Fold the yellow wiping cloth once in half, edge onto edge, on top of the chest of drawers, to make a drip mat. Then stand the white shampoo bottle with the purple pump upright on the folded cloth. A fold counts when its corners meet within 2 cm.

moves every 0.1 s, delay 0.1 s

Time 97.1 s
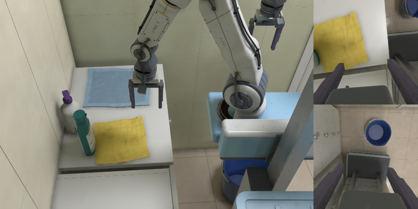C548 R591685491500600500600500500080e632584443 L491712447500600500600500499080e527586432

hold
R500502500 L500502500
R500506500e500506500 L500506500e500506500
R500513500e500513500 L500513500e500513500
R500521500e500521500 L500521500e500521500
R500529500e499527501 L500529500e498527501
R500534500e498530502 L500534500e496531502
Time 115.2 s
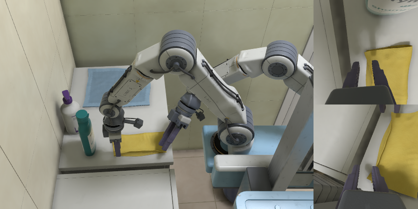C548 R505748431451573453466534588022e590654441 L465751428500600500490500600023e515633423

R524475503 L508475503
R516485502 L505484502500500500500
hold
hold
hold
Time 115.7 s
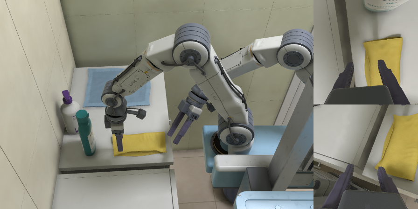C548 R513739432451573453466534588044e597645441 L468741429499600500491500600045e522628423

R500499500
hold
R500500500500500500496
R499502500502499500500
R498504500503497501492
R496507500506494501500
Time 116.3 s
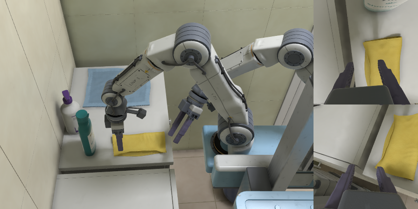C548 R514739432451573453466534588040e597645441 L468741429499600500491500600045e522628423

R494510500508491502493
R493512499509489502500
R493513499510488503492
R493513499510488504500
R493513500510488505493
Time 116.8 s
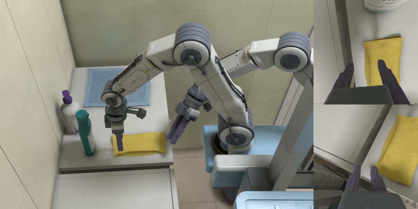C548 R512742432454577455456525586018e595648440 L468741429499600500491500600045e522628423

R493514500510488505500
R493514500510488505496
R493514500509489506500
R493514499509489506495
R494515499508490506500
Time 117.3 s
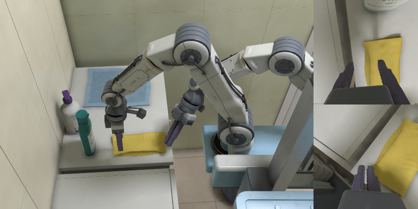C548 R509747432456579458442510581004e591651439 L468741429499600500491500600045e522628423

R495516498507490506500
R497518498506492505500
R499518498505494504500
R499518498503496503500
R500516499
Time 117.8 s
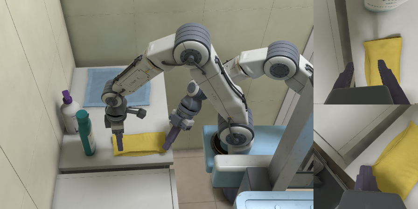C548 R507753431455580460432499573000e589655439 L468741429499600500491500600045e522628423

R500513501
R500510503
R500508504
R499507503
hold
